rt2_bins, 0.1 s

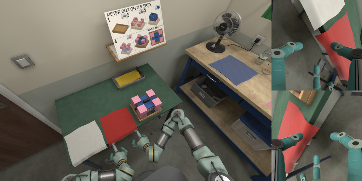R 473 -91 -8, 77 0 -63, -63 0 -77, 75, tips 0 -45 147, 39 22 147, -40 23 147. L 471 94 -8, 77 0 -64, 64 1 77, 75, tips 0 46 147, 39 -23 146, -39 -23 146. Base. Camera 223 69 993, 51 -29 -81, -50 -87 0

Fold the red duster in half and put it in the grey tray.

0 130 129 126 128 123 128 120 128 128 128 128 128 128 128 128 128 131 128 126 128 122 129 119 128 128 128 128 128 128 128 128 128 128 128 128
